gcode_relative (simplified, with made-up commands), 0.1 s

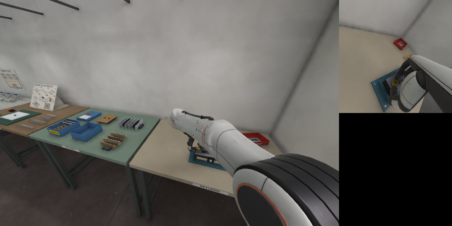R 571 74 62, 1 -5 -100, 39 -92 5, 14, tips 24 41 154, 25 89 157, 9 64 89, -14 60 80, -31 59 72. Base. Camera 32 171 576, 88 14 -45, 15 -99 0

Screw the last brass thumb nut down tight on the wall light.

G91 G1 X0.2 Y-0.1 Z0.4 A0.2 B0.1 C10.4 S16.4
M100 (thumb) 0.0 1.7 -0.1
M100 (index) -0.8 1.2 -0.1
M100 (middle) 0.0 -2.0 7.1
M100 (ring) 0.2 0.3 5.0
M100 (little) -0.6 -1.0 2.0
